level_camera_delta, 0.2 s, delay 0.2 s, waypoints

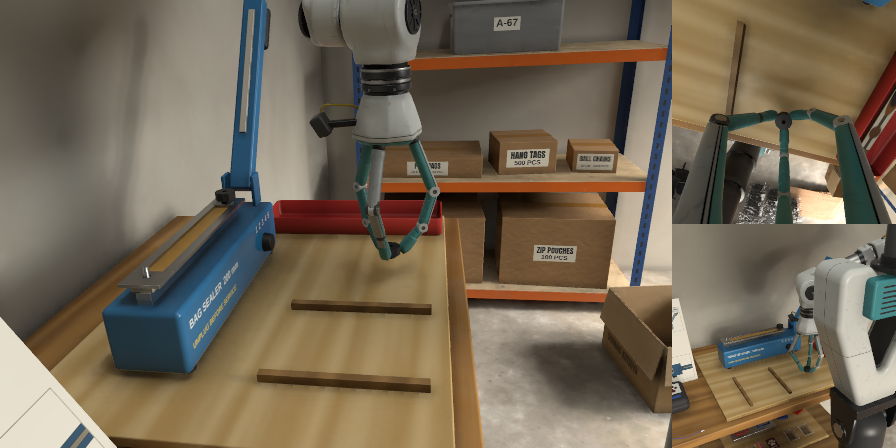R 56 294 661, 0 100 0, 39 0 92, 21, tips 0 -18 199, 14 8 199, -15 9 199. Base. Camera 349, -2 36 93, 100 6 0

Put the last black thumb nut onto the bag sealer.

R410450450500419500485t500512496i485492494m515490495 B500500500
